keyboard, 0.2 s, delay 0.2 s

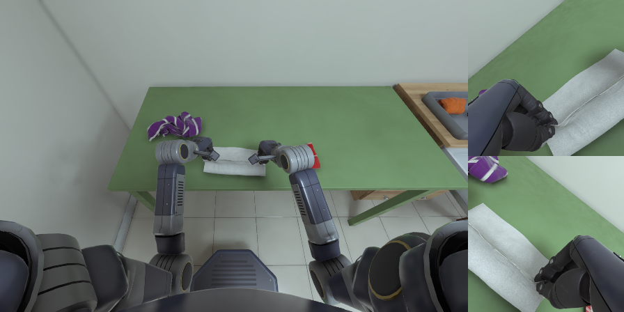R 104 592 375, -13 99 4, -14 -6 99, 0, tips 15 44 124, 22 51 126, 3 46 125, -12 47 122, -28 88 110. L -95 594 390, 14 99 2, -22 6 -97, 0, tips 14 -45 124, 22 -51 126, 2 -46 125, -13 -46 122, -27 -87 110. Base. Head 0 56. Camera 1490, 0 83 56, 100 0 0

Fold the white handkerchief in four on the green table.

R> d1 f12 w19 k5 e1 L> d1 f12 w19 k5 q1 j1
